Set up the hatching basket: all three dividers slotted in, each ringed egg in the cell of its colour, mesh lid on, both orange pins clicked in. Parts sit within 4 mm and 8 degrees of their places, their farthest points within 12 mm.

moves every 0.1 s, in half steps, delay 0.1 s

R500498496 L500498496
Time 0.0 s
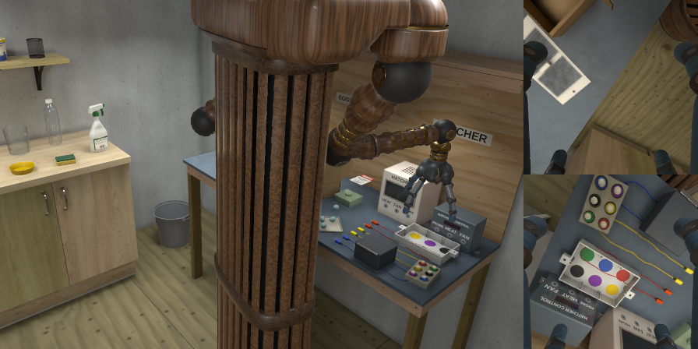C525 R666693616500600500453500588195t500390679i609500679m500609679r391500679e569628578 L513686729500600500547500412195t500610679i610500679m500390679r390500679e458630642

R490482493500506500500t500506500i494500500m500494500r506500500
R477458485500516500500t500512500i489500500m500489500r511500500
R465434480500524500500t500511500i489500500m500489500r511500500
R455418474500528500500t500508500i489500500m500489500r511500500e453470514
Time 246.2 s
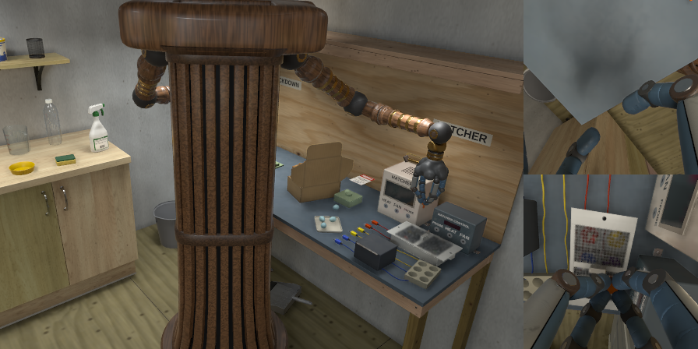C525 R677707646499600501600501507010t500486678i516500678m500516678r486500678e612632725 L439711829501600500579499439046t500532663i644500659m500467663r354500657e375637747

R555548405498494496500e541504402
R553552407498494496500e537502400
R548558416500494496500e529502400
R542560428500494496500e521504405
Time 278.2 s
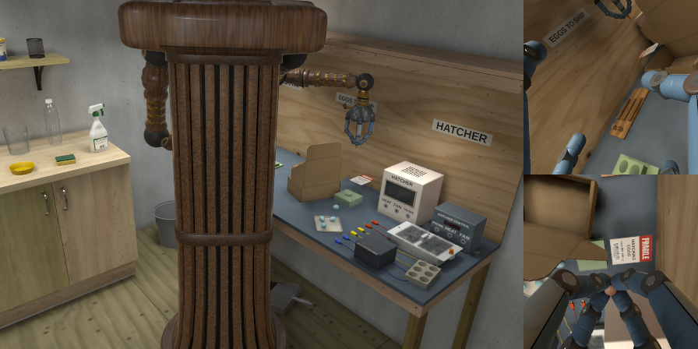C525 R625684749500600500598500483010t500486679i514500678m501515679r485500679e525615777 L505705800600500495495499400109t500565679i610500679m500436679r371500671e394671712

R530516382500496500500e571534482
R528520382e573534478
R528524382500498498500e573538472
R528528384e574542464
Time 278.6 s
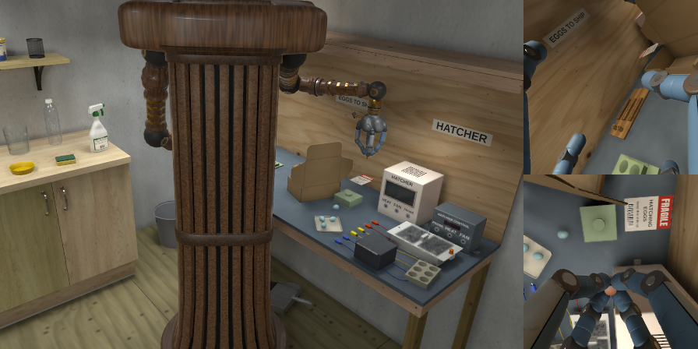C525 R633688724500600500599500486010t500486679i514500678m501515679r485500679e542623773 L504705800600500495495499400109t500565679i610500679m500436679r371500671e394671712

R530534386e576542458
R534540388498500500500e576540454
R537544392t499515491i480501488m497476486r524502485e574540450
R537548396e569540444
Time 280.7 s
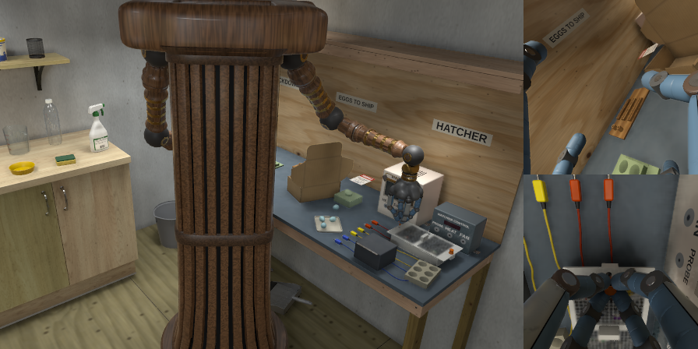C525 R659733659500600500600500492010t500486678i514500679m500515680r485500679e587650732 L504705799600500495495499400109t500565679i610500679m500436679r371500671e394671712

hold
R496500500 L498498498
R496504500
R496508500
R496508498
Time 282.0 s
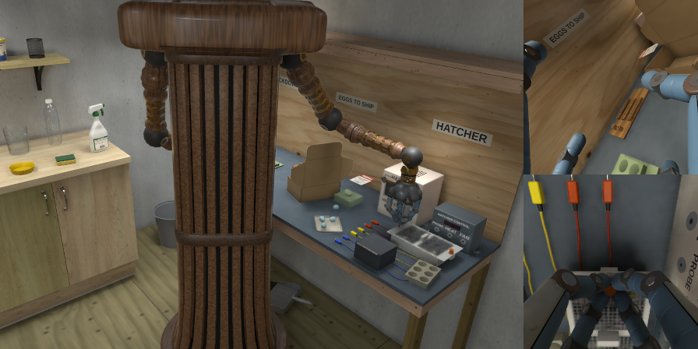C525 R659735659500600500600500492009t500486679i514500679m500515679r485500679e586651732 L504705799600500495495499400109t500565679i610500679m500436679r371500671e394671712

hold
Rt499514491m497475484
Rt499514492
Rt499514492
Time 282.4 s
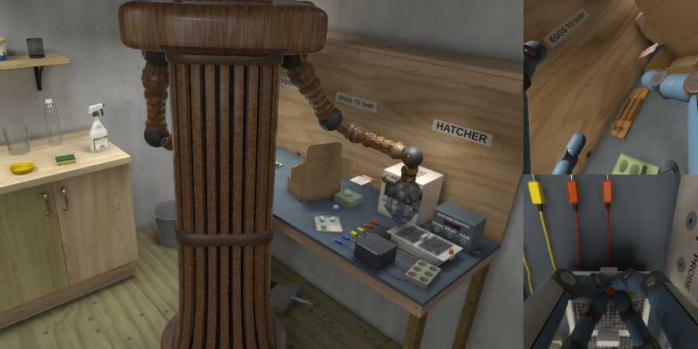C525 R659736660500600500600500492009t500486678i514500679m500515679r485500679e586651732 L504705800600500495495499400109t500565679i610500679m500436679r371500671e394671712

Rt499514492
Rt499514491
Rt499515491
Rt499514492
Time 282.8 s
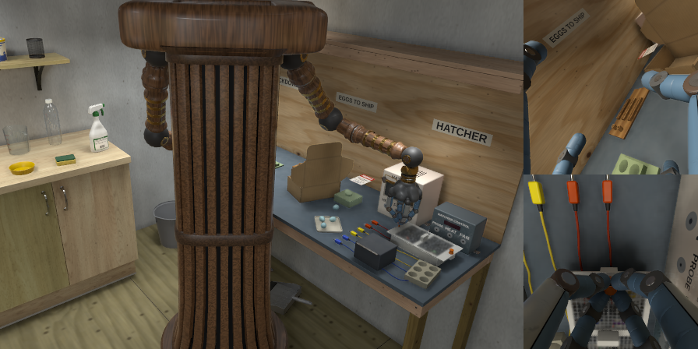C525 R659736660500600500600500492009t500486678i514500679m500515679r485500679e586651732 L504705800600500495495499400109t500565679i610500679m500436679r371500671e394671712

R498498498t499514492
Rt499514492
R494498496t499514491
R494500494t499514492
R496502496t499514492
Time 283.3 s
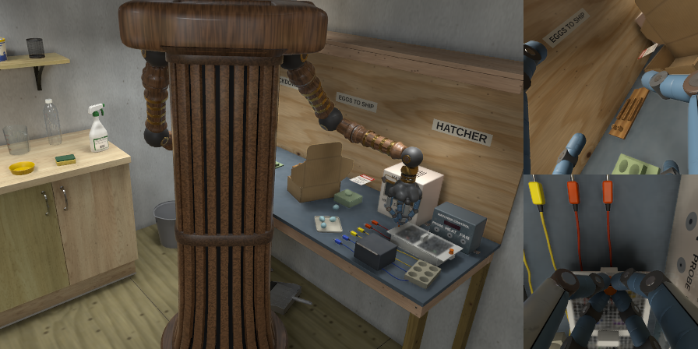C525 R658736659500600500600500492010t500486678i514500679m500515679r485500679e586651732 L504705800600500495495499400109t500565679i610500679m500436679r371500671e394671712

Rt499514492
R498504500t499514492
R496504500t499514492
R496502498t499514492
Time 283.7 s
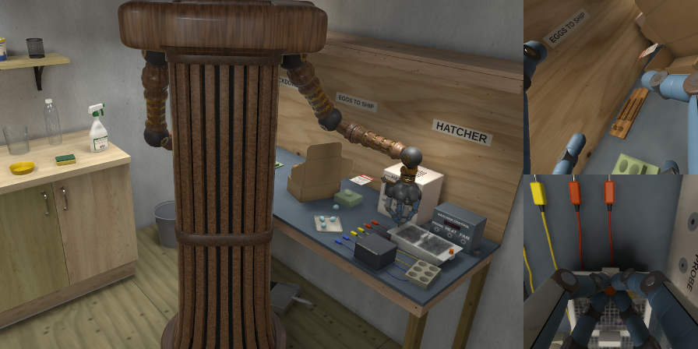C525 R658736659500600500600500492009t500486678i514500679m500515679r485500679e585651732 L504705799600500495495499400109t500565679i610500679m500436679r371500671e394671712

R496504496t499514492
R498504494t499514492
R500504494t499514492
R502504496t499514492
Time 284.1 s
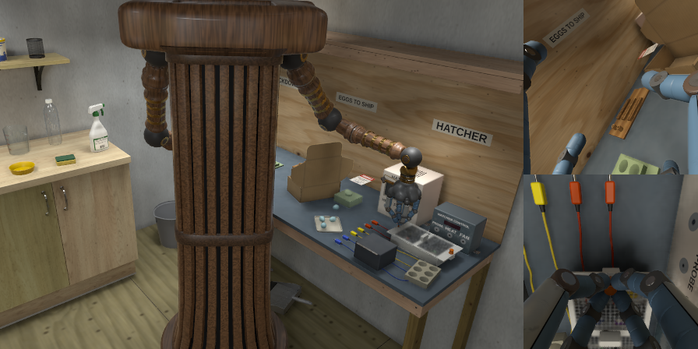C525 R658736659500600500600500492009t500486678i514500679m500515679r485500679e585652732 L504705800600500495495499400109t500565679i610500679m500436679r371500671e394671712

R500504498t499514492i482502489
R500504500t498514492
R498506500t498514492
R496506500t498514492
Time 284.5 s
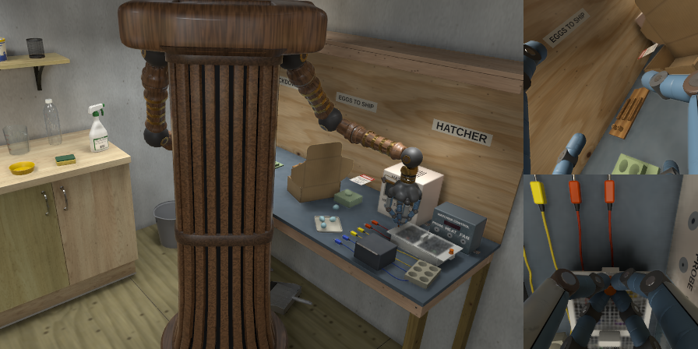C525 R658736659500600500600500492009t500486678i514500679m500515679r485500679e586652731 L504705800600500495495499400109t500565679i610500679m500436679r371500671e394671712

Rt498514492
R496508498t498514492
Rt498514492
R498510496t498514492
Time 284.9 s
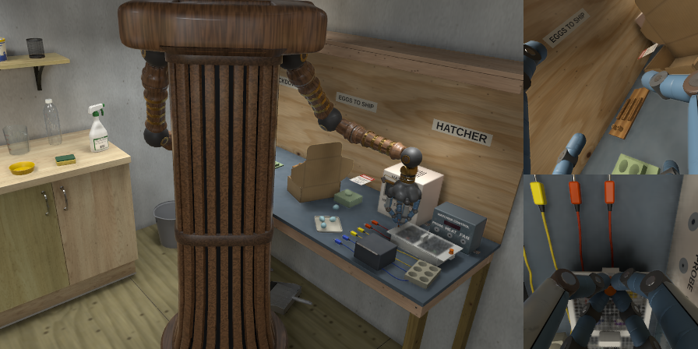C525 R658736659500600500600500492009t500486678i514500678m500514679r485500679e585652732 L504705799600500495495499400109t500565679i610500679m500436679r371500671e394671712

Rt498514492
R498512498t498514492
Rt498514492
Rt498514492i482501490
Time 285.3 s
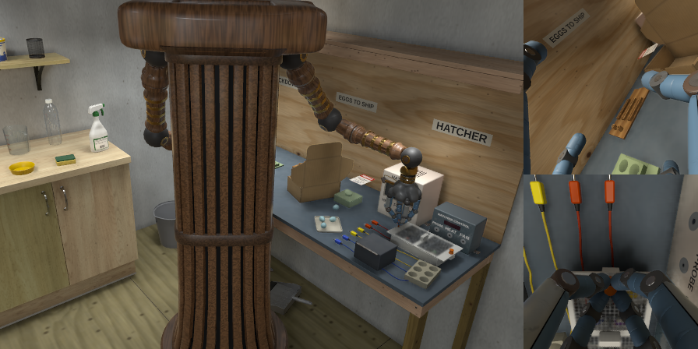C525 R658736659500600500600500492009t500486678i514500678m500514679r485500679e585652731 L504705800600500495495499400109t500565679i610500679m500436679r371500671e394671712

Ri479500486m500477485r524500485
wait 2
R498506498
R498498498
R500496500
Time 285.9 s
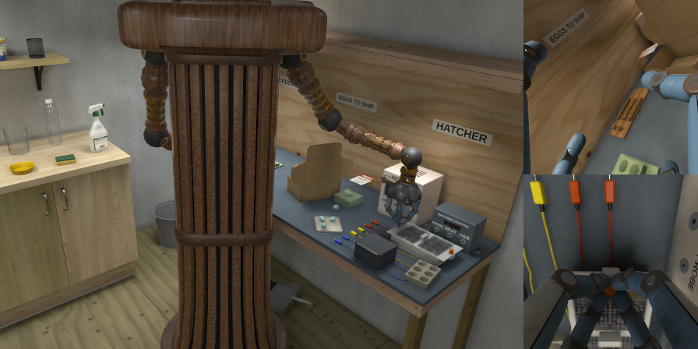C525 R658736659500600500600500492009t500486678i514500678m501514679r485499679e585652731 L504705799600500495495499400109t500565679i610500679m500436679r371500671e394671712

R502496500
R502498500t500511494i485501492m498484491r518501490
R500502500
hold
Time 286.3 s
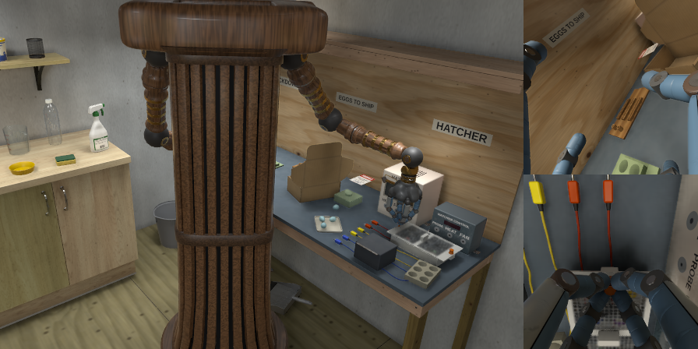C525 R659736659500600500600500492010t500485678i514500678m501515679r485500679e585652731 L504705800600500495495499400109t500565679i610500679m500436679r371500671e394671712

R498502500t500512493i482501489m498481489r520500488
R496504500t500514492i480501488m498479487r522500487
R496502498t500515491i478501486m498477486r524500485
R496502496
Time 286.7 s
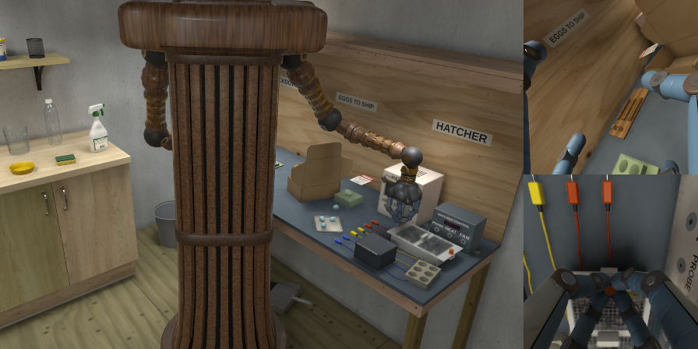C525 R658736660500600500600500492010t500485678i514500678m501515679r485500679e585652732 L504705799600500495495499400109t500565679i610500679m500436679r371500671e394671712

R498502494
R500502494
R502504496
hold
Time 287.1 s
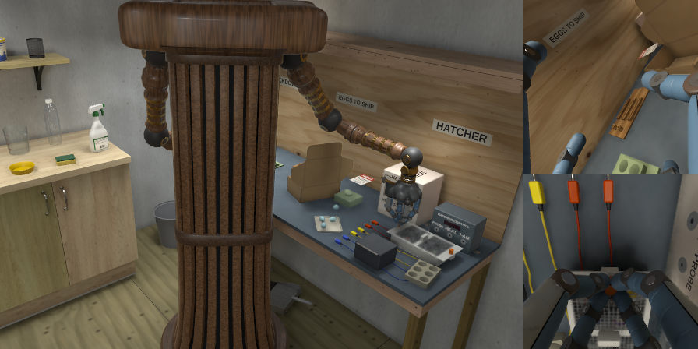C525 R659736659500600500600500492009t500486678i514500678m501515679r485500679e585652731 L504705800600500495495499400109t500565679i610500679m500436679r371500671e394671712

R500504500
R498504502
R498506502
R496506498
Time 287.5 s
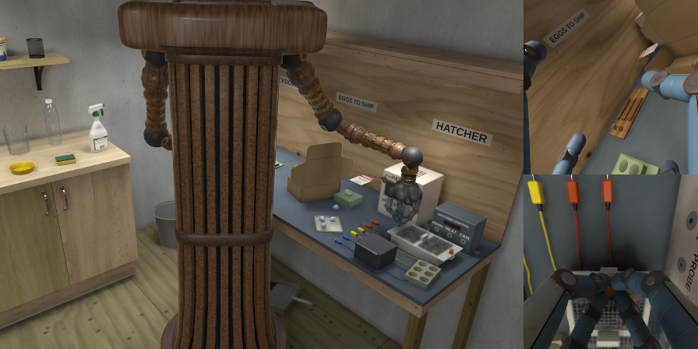C525 R659736660500600500600500492009t500486678i514500678m501515679r485500679e585652731 L504705799600500495495499400109t500565679i610500679m500436679r371500671e394671712

R496508498e502496504
R498508498e502496502
R498510496
hold
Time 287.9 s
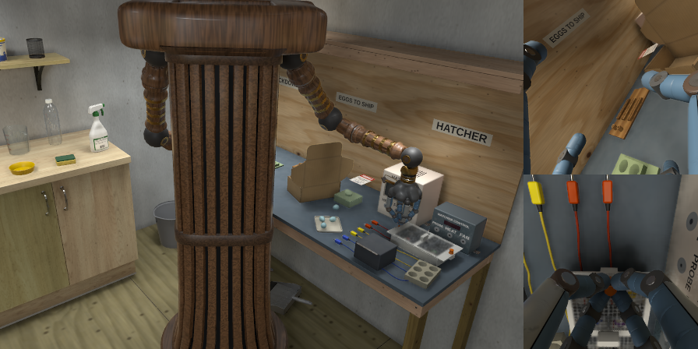C525 R659736659500600500600500492009t500486678i514500678m501515679r485500679e586651732 L504705799600500495495499400109t500565679i610500679m500436679r371500671e394670712

R498510498
hold
hold
R498504498
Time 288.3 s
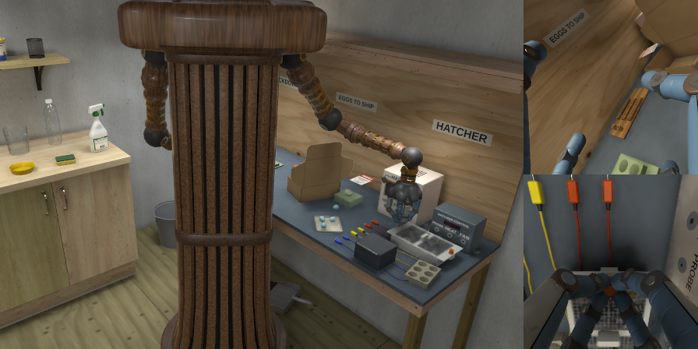C525 R659736659500600500600500492009t500486678i514500678m501515679r485500679e586651731 L504705799600500495495499400109t500565679i610500679m500436679r371500671e394670712

R498496498
R494496498
R490496499t500513493i482501490m497480489r521501488
R492500498t500511494i485501492m497483491r518501490
R496502498
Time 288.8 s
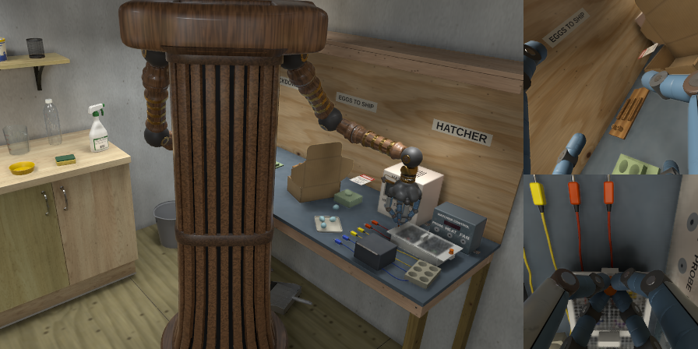C525 R658736659500600500600500492010t500486678i514500678m501515679r485500679e585651732 L504705800600500495495499400109t500565679i610500679m500436679r371500671e394671712

R498502500
R496504500t500512493i483501490m497480489r521501488
Rt500514492i480501488m497478487r523501486
R496502498t500515491i478501486m497476485r525501484
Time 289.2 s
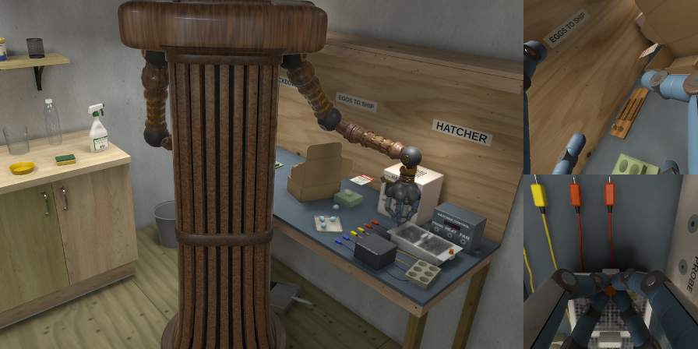C525 R657736660500600500600500492010t500486678i514500679m500515679r484500680e585651732 L504705799600500495495499400109t500565679i610500679m500436679r371500671e394670712

R496502496r525501485
R498504494i479501487
R500504496m497477486
R502504498
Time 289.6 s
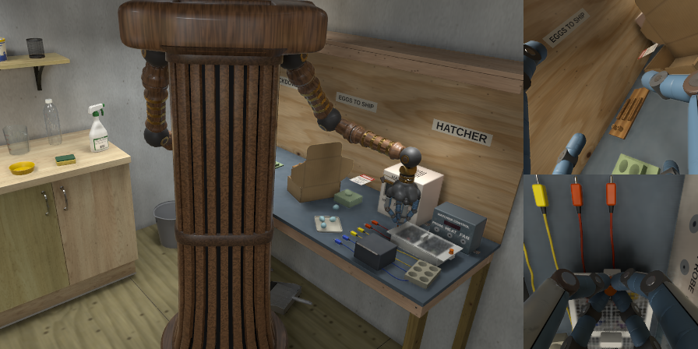C525 R657736659500600500600500492009t500486678i514500678m500515679r485500679e585652732 L504705800600500495495499400109t500565679i610500679m500436679r371500671e394670712

R502504500
R500504502
R498506502
R496506502
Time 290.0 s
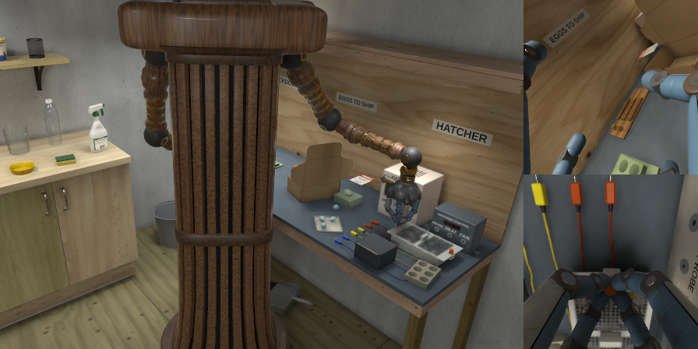C525 R658736659500600500600500492009t500486678i514500678m500515679r485500679e585652732 L504705799600500495495499400109t500565679i610500679m500436679r371500671e394670712

R496508500
hold
R498508498502500500500
R500510498
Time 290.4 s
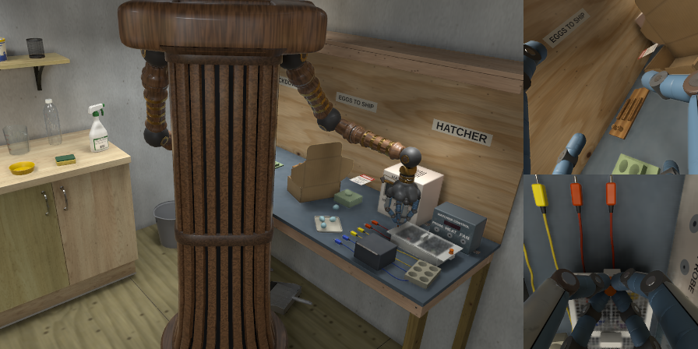C525 R657736659500600499600500492009t500486678i514500678m500515679r485500679e584652732 L504705799600500495495499400109t500565679i610500679m500436679r371500671e394670712

hold
R498512500
hold
hold
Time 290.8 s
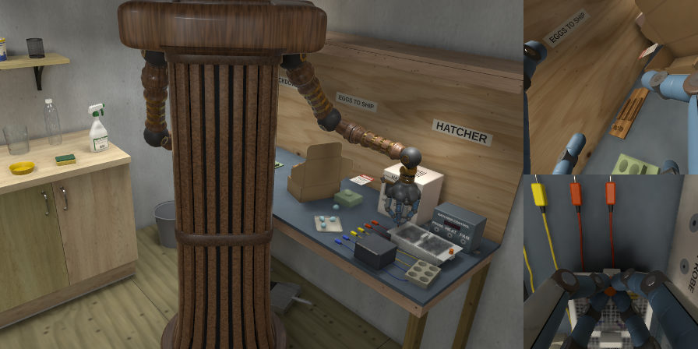C525 R657736659500600500600500492009t500486678i514500678m500515679r485500679e585652731 L504705799600500495495499400109t500565679i610500679m500436679r371500671e394670712

R498504500i479500487m500476485r524500485
R498496498
R502496496
R502498494t500512493i482500489m499480488r521500488
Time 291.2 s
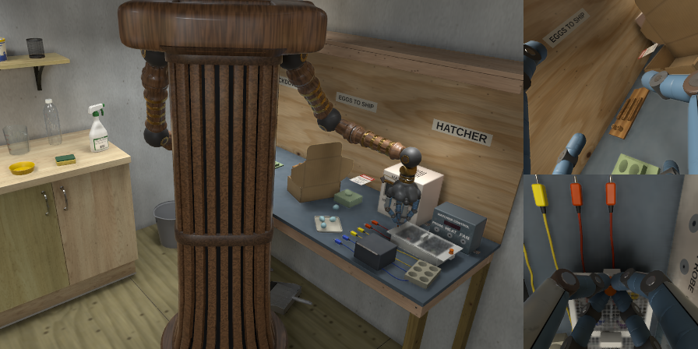C525 R657736659500600500600500492009t500486678i514500678m501515679r485500679e585652732 L504705800600500495495499400109t500565679i610500679m500436679r371500671e394670712

R500500494t500510494i485500491m498483490r518500490
R500502496
Rt500511494i484500491m498482490r519500489
R498502500t500513493i482501489m499480488r521500487
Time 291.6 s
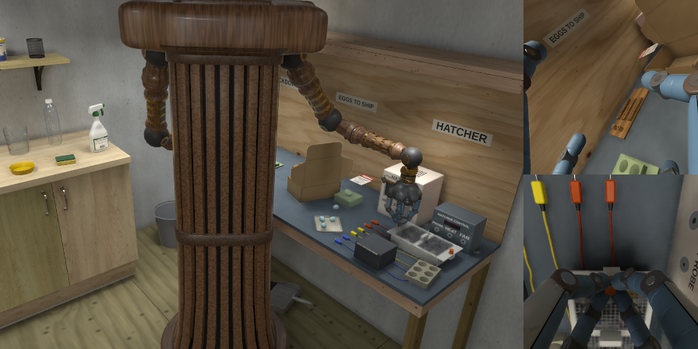C525 R658736659500600500600500492010t500485678i514500678m501515679r484500680e585652731 L504705800600500495495499400109t500565679i610500679m500436679r371500671e394670712

R496502498t500514492i479501488m499478487r523501486
R496502496t500515491i478501486m499477485r524501485
R496502494
R498502494r524500485
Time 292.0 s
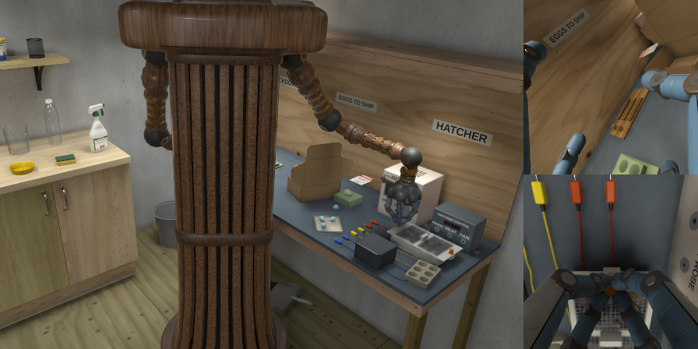C525 R658736659500600500600500492010t500486678i514500678m501515679r485500679e585652731 L504705800600500495495499400109t500565679i610500679m500436679r371500671e394670712

R500502494e506496502
R502504496
R502504498
R500504500m498477486
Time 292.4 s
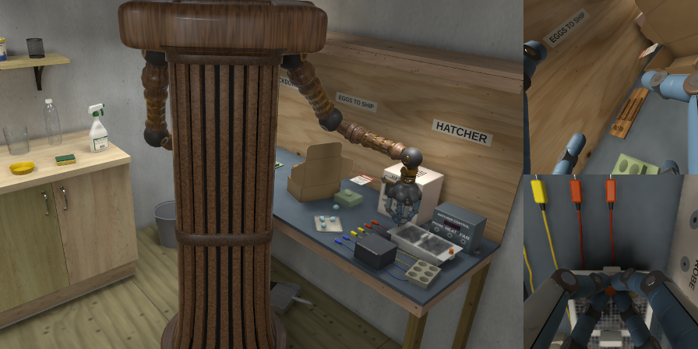C525 R658736658500600500600500492009t500486678i514500678m501515679r485500679e586651731 L504705800600500495495499400109t500565679i610500679m500436679r371500671e394671712

R498504500
R496506500
R496506498
R496508496
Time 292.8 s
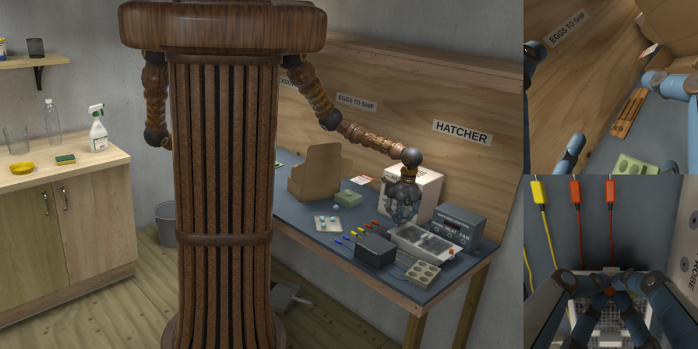C525 R658736659500600500600500492009t500486678i513500678m501515679r485500679e586651731 L504705799600500495495499400109t500565679i610500679m500436679r371500671e394671712

hold
R498508496
R498510496
hold
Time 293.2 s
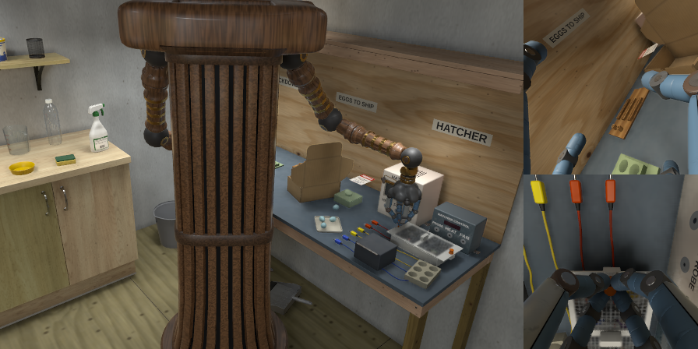C525 R658736659500600500600500492009t500486678i513500678m501515679r485500679e586652731 L504705800600500495495499400109t500565679i610500679m500436679r371500671e394671712

R498510498
hold
hold
R498502498
